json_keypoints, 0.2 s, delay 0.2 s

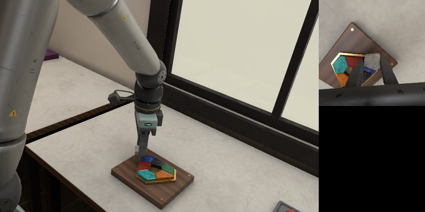R 446 -5 71, 0 0 -100, 68 73 0, 33. Camera -86 -412 544, 73 51 -45, 62 -78 13
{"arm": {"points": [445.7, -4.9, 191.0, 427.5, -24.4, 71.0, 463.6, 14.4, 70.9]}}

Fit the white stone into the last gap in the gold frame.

{"arm": {"points": [437.5, -69.5, 183.9, 415.3, -79.2, 64.0, 458.8, -60.6, 63.8]}}
